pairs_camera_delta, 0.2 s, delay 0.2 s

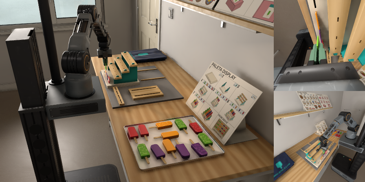R -223 -195 1781, 3 92 38, 97 -13 22, 3. Base. Camera 775, -1 -89 -45

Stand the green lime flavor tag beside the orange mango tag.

position x=-25 y=-24 z=+82 rotation rx=-0.7 ry=+0.0 rz=-0.1 grip=-3 | base forward=+0 left=+0 turn_left=+0.0
